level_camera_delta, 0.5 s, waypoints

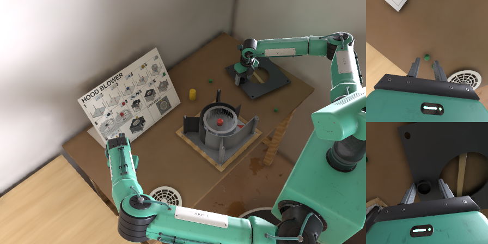R 303 1254 1151, -1 100 -1, 88 1 48, 60. L -229 1227 614, 0 100 0, 100 0 -9, 37. Base. Camera 1277, 0 81 58, 100 0 0

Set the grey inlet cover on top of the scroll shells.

R488397486501510499490 L500499499 B500500500
